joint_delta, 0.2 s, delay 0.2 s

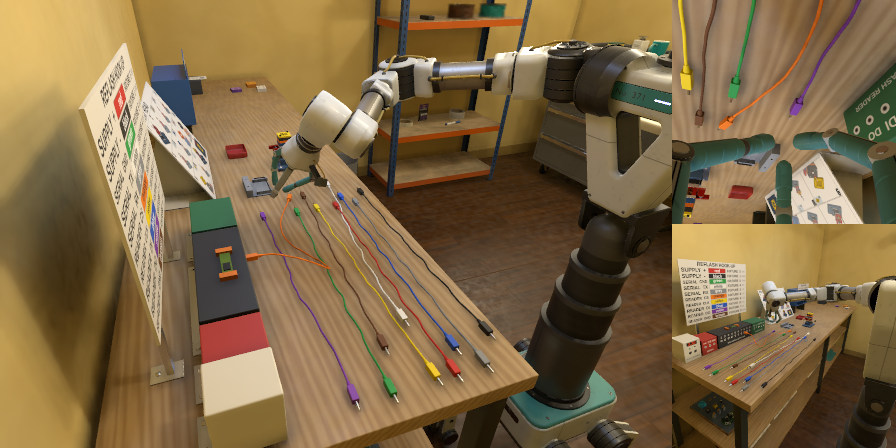R joints 84 47 -90 102 48 -106 61, 667 -401 111, 23 -60 -77, 94 -5 32, 20, tips 0 -16 199, 15 8 199, -14 8 200. Torso joints 317. Base. Camera 836 505 567, -28 -80 -53, -94 33 0

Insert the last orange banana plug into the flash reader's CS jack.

R487491546390571455580501t500499500i500500500m500500500 B500500500
